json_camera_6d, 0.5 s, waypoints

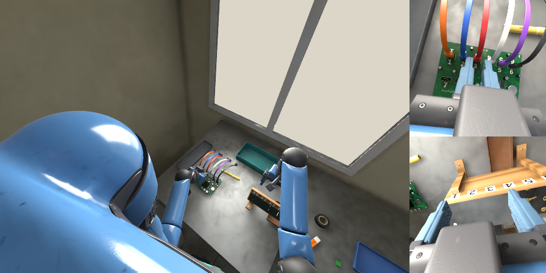R 296 224 727, 0 68 74, 76 48 -44, 94. L -4 212 969, 41 12 90, 78 46 -42, 16. Base. Camera 920, 0 -68 -74
{"right": {"position": [0.296, 0.224, 0.727], "rotation": [0.645, -0.563, 0.516, 0.764, 0.476, -0.436], "gripper": 0.094}, "left": {"position": [-0.004, 0.212, 0.969], "rotation": [0.465, -0.880, -0.098, 0.783, 0.461, -0.418], "gripper": 0.016}, "base": [0.000, 0.000, 0.000]}

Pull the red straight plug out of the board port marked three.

{"right": {"position": [0.296, 0.224, 0.728], "rotation": [0.645, -0.563, 0.516, 0.764, 0.476, -0.436], "gripper": 0.094}, "left": {"position": [-0.002, 0.217, 0.978], "rotation": [0.460, -0.882, -0.101, 0.783, 0.456, -0.424], "gripper": 0.016}, "base": [0.000, 0.000, 0.000]}
